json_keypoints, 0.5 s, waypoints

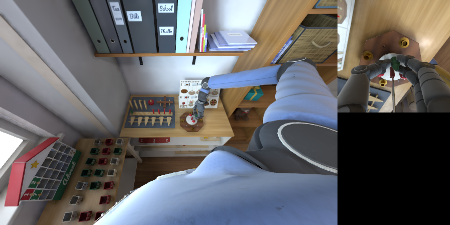R 593 -525 90, -6 5 -100, -100 2 6, 10, tips 0 -17 176, 15 16 177, -15 15 177. Base. Head -23 53. Camera 124 -39 977, 55 -23 -80, -39 -92 0
{"arm": {"points": [599.9, -531.4, 209.6, 607.8, -525.1, 89.1, 578.2, -524.6, 90.8], "thumb": [0.0, -16.8, 175.9], "index": [15.2, 15.6, 177.3], "middle": [-15.2, 15.3, 177.5]}, "base": [0.0, 0.0, 0.000], "head": [-0.403, 0.926]}

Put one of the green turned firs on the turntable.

{"arm": {"points": [599.6, -531.1, 202.2, 602.7, -524.8, 82.0, 582.7, -524.5, 83.2], "thumb": [0.0, -11.6, 174.0], "index": [15.2, 10.5, 175.7], "middle": [-15.2, 11.2, 176.0]}, "head": [-0.401, 0.925]}
